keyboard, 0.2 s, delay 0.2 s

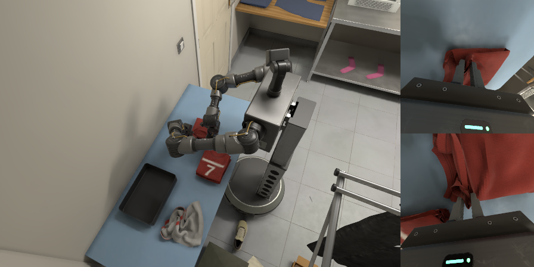R -32 1530 875, -18 98 11, 40 -3 91, 17. L -158 1526 926, 32 88 34, 33 -44 83, 14. Base. Camera 1573, -5 85 52, 100 6 0

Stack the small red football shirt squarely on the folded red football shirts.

R> a1 s2 k2 j1 L> a1 s2 k2 j1 z6
